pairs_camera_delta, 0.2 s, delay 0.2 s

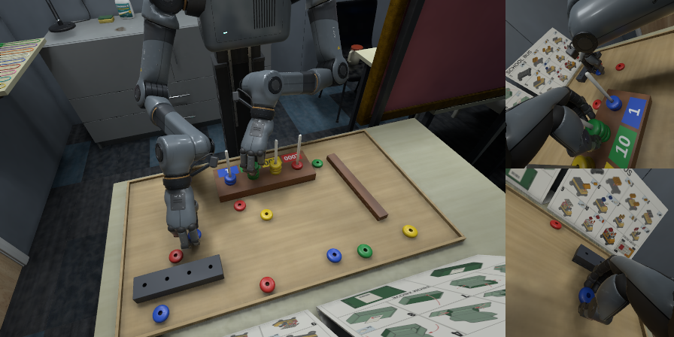R -151 166 679, 4 69 72, 7 72 -69, 28, tips 17 23 123, 25 68 125, 6 68 124, -13 42 57. L 0 -12 761, 6 69 72, 31 -70 64, 29, tips 17 -22 123, 25 -68 125, 6 -67 125, -14 -43 56. Base. Camera 631, -4 -69 -72

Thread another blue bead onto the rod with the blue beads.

R: position x=+2 y=-47 z=-36 grip=-15 thumb thumb_x=+1 thumb_y=+13 thumb_z=-3 index index_x=-1 index_y=-7 index_z=-2 middle middle_x=+0 middle_y=-4 middle_z=-1 ring ring_x=+0 ring_y=-1 ring_z=+0 | L: position x=+4 y=-43 z=-42 rotation rx=-0.1 ry=-1.1 rz=-1.1 grip=+6 thumb thumb_x=+0 thumb_y=+3 thumb_z=+0 index index_x=+0 index_y=-4 index_z=+0 middle middle_x=+0 middle_y=-4 middle_z=+0 ring ring_x=+0 ring_y=+0 ring_z=+0 | base forward=+0 left=+0 turn_left=+0.0
